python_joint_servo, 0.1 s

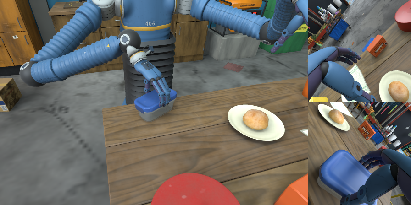R joints 62 46 -52 129 43 -78 43, 657 -115 71, 14 8 -99, 89 42 16, 91, tips 14 -9 143, 22 97 142, 6 97 142, -10 98 138. L joints 85 36 -47 95 51 -99 40, 854 231 284, 0 0 -100, -100 0 0, 116, tips 15 27 139, 23 -111 142, 6 -111 142, -10 -112 137. Torso joints 226. Camera 1232 -282 505, -76 21 -61, 26 96 1
right.servo_j([1.080, 0.797, -0.905, 2.243, 0.756, -1.356, 0.750])
right.gripper.move(0.091)
right.move_thumb(0.014, -0.009, 0.143)
right.move_index(0.022, 0.097, 0.142)
right.move_middle(0.006, 0.097, 0.142)
right.move_ring(-0.010, 0.098, 0.138)
left.servo_j([1.489, 0.625, -0.812, 1.652, 0.893, -1.727, 0.696])
left.gripper.move(0.116)
left.move_thumb(0.015, 0.027, 0.139)
left.move_index(0.023, -0.111, 0.142)
left.move_middle(0.006, -0.111, 0.142)
left.move_ring(-0.010, -0.112, 0.137)
torso.move(0.226)

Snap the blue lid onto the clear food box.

right.servo_j([1.102, 0.780, -0.915, 2.217, 0.793, -1.393, 0.737])
right.gripper.move(0.077)
right.move_thumb(0.015, 0.030, 0.142)
right.move_index(0.021, 0.072, 0.140)
right.move_middle(0.006, 0.084, 0.141)
right.move_ring(-0.010, 0.091, 0.138)
